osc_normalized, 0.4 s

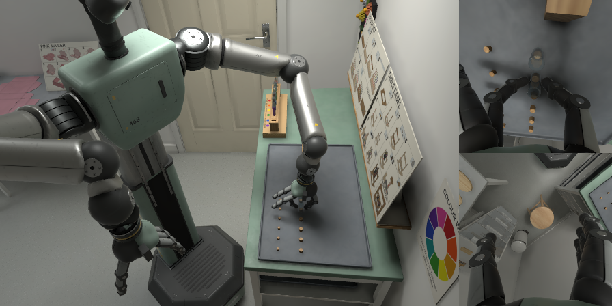R 488 -274 424, 0 0 -100, 0 100 0, 126, tips 0 -75 145, 23 74 147, 0 74 147, -23 74 147. L 480 303 37, -5 -4 -100, 79 61 -6, 19, tips 0 19 145, 23 -103 129, 0 -18 146, -23 -102 129. Base. Camera 932 -333 1114, -57 43 -70, 69 71 -12

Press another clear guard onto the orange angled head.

[0.000, 0.000, 0.000, 0.000, 0.000, 0.000, -1.00, 0.000, 0.000, 0.000, 0.000, 0.000, 0.000, 0.000, 0.000, 0.000, 0.000, 0.000, 0.000, 0.000, 0.000, 0.000, 0.000, 0.000, 0.000, 1.00, 0.000, -0.052, -0.017, 0.000, 0.015, 0.016, 0.000, 0.087, -0.029, 0.000, 0.012, 0.012, 0.000, 0.000, 0.000]
